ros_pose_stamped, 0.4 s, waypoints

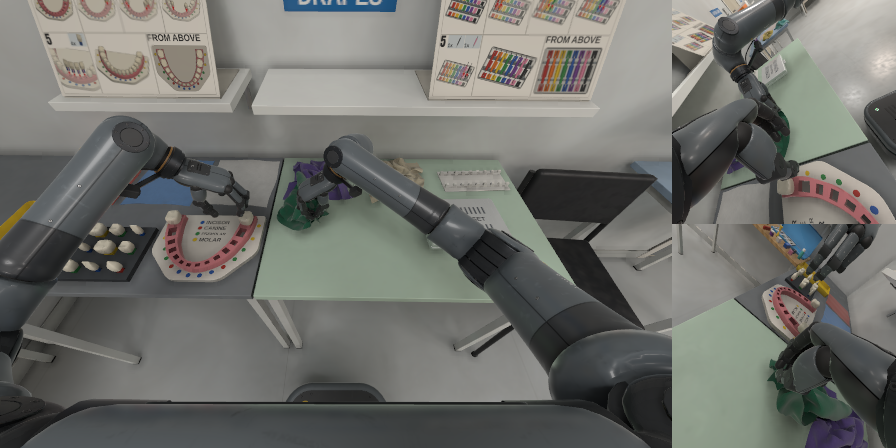R 574 60 890, 0 -1 -100, -6 100 -1, 0, tips 17 42 122, 24 56 124, 6 55 123, -14 43 57. L 507 259 981, 0 -1 -100, -20 98 -1, 41, tips 16 -18 123, 26 -75 124, 6 -75 124, -13 -40 67. Base. Head 0 52. Camera 125 0 1421, 61 0 -79, 0 -100 0
right_pose: {position: {x: 0.5736, y: 0.0603, z: 0.8897}, orientation: {x: 0.031, y: -0.999, z: 0.005, w: 0.001}}
right_gripper: {position: 0.0000}
right_thumb: {thumb_x: 0.0171, thumb_y: 0.0423, thumb_z: 0.1217}
right_index: {index_x: 0.0243, index_y: 0.0559, index_z: 0.1236}
right_middle: {middle_x: 0.0056, middle_y: 0.0550, middle_z: 0.1229}
right_ring: {ring_x: -0.0136, ring_y: 0.0429, ring_z: 0.0569}
left_pose: {position: {x: 0.5070, y: 0.2589, z: 0.9813}, orientation: {x: 0.100, y: -0.995, z: 0.003, w: 0.003}}
left_gripper: {position: 0.0409}
left_thumb: {thumb_x: 0.0165, thumb_y: -0.0177, thumb_z: 0.1231}
left_index: {index_x: 0.0261, index_y: -0.0748, index_z: 0.1243}
left_middle: {middle_x: 0.0056, middle_y: -0.0755, middle_z: 0.1244}
left_ring: {ring_x: -0.0131, ring_y: -0.0403, ring_z: 0.0668}
base: {forward: 0.0000, left: 0.0000, turn_left: 0.000}
head: {pan: 0.001, tilt: 0.909}

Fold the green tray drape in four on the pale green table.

right_pose: {position: {x: 0.5698, y: 0.0510, z: 0.9304}, orientation: {x: 0.027, y: -1.000, z: 0.005, w: 0.002}}
right_thumb: {thumb_x: 0.0188, thumb_y: 0.0505, thumb_z: 0.1184}
right_index: {index_x: 0.0233, index_y: 0.0499, index_z: 0.1216}
right_middle: {middle_x: 0.0056, middle_y: 0.0514, middle_z: 0.1214}
right_ring: {ring_x: -0.0133, ring_y: 0.0422, ring_z: 0.0572}
left_pose: {position: {x: 0.5071, y: 0.2587, z: 0.9810}, orientation: {x: 0.100, y: -0.995, z: 0.003, w: 0.003}}
left_thumb: {thumb_x: 0.0166, thumb_y: -0.0173, thumb_z: 0.1235}
left_index: {index_x: 0.0262, index_y: -0.0749, index_z: 0.1242}
left_middle: {middle_x: 0.0056, middle_y: -0.0756, middle_z: 0.1244}
left_ring: {ring_x: -0.0133, ring_y: -0.0405, ring_z: 0.0661}
head: {pan: 0.005, tilt: 0.908}
